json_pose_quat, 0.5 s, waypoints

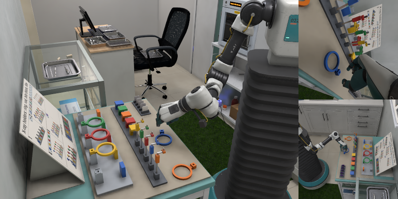R 361 -490 62, -44 -38 -81, 62 -78 3, 17, tips 15 24 124, 15 69 126, 7 43 75, -10 41 66, -22 39 60. Base. Camera 1258 -266 686, -84 -27 -48, -30 95 -1
{"arm": {"position": [0.361, -0.490, 0.062], "rotation": [0.114, 0.900, 0.310, -0.285], "gripper": 0.017, "thumb": [0.015, 0.024, 0.124], "index": [0.015, 0.069, 0.126], "middle": [0.007, 0.043, 0.075], "ring": [-0.010, 0.041, 0.066], "little": [-0.022, 0.039, 0.060]}, "base": [0.000, 0.000, 0.000]}

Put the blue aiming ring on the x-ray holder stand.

{"arm": {"position": [0.357, -0.489, 0.062], "rotation": [0.104, 0.908, 0.281, -0.292], "index": [0.015, 0.070, 0.126], "middle": [0.006, 0.044, 0.074], "little": [-0.021, 0.038, 0.059]}}
